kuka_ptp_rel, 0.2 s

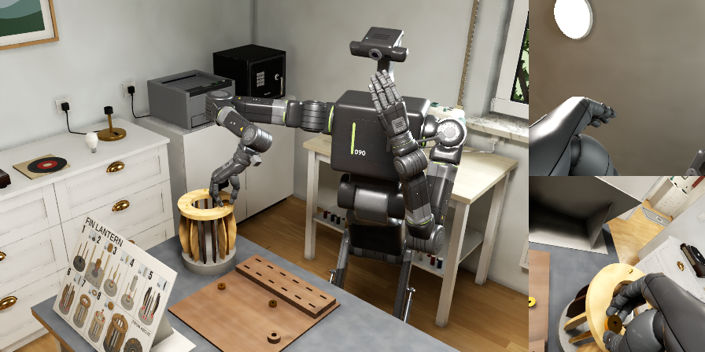R joints 109 77 -108 131 59 -100 109, 368 -388 1079, 1 1 -100, 53 -85 -1, 16, tips 15 30 124, 24 61 125, 6 62 126, -10 43 55, -22 42 51. L joints 28 -2 -18 136 -60 25 -168, 221 38 1453, -58 -62 53, -65 -4 -76, 96, tips 15 12 123, 21 -106 124, 4 -106 125, -13 -107 122, -28 -104 102. Torso joints 382. Base. Camera 1668 295 1885, -83 -35 -44, -39 92 0

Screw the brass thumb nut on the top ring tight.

R: PTP_REL {A1 -1.42, A2 -3.56, A3 0.97, A4 -2.54, A5 3.25, A6 -5.40, A7 10.06}
R: GRIP(1.5)
L: PTP_REL {A1 0.05, A2 0.01, A3 -0.11, A4 0.01, A5 -0.09, A6 -0.09, A7 0.03}
